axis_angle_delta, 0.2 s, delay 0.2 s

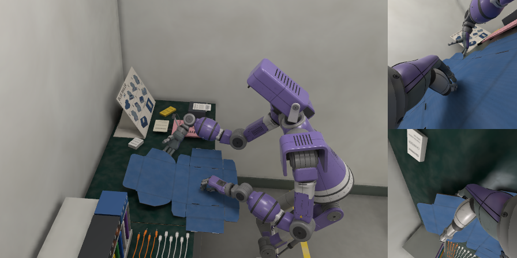R 694 -149 871, 51 86 -1, 17 -11 -98, 96, tips 15 -12 123, 21 108 123, 4 106 125, -13 106 122. L 444 40 799, 50 -28 -82, -71 40 -58, 3, tips 16 -41 122, 21 -60 125, 4 -59 125, -12 -60 121. Base. Camera 479 1323 2065, 3 -82 -58, -100 -6 4

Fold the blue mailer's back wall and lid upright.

right position: -4.9 0.1 3.1; rotation: -0.11 -0.91 0.40 28.8; thumb: 0.0 0.0 0.0; index: -0.1 -0.2 0.0; middle: 0.0 0.0 0.0; ring: 0.0 0.0 0.0
left position: 0.2 0.0 -0.6; rotation: 0.86 0.52 0.02 0.4; gripper: 1.6; thumb: -0.2 1.3 0.3; index: 0.0 0.0 0.0; middle: 0.0 -0.1 0.0
base: 0.0 0.0 0.0
